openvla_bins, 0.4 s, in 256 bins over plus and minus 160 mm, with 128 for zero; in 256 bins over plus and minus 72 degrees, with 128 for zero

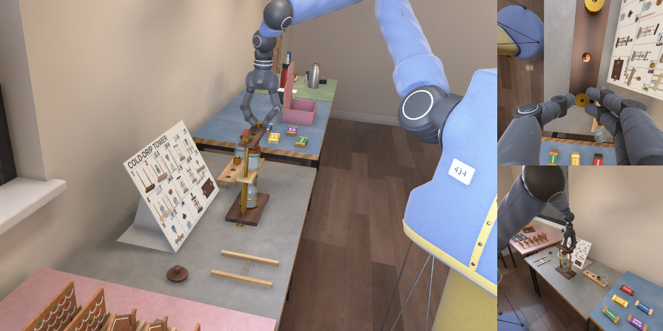R 39 -154 1430, -4 91 41, -98 -12 16, 16, tips 0 -20 176, 15 20 177, -15 19 177. Base. Camera 744, 6 -91 -40

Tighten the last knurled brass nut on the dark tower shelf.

128 128 128 127 144 135 38 128 125 128 128 130 128 128 131 128 128 128 128
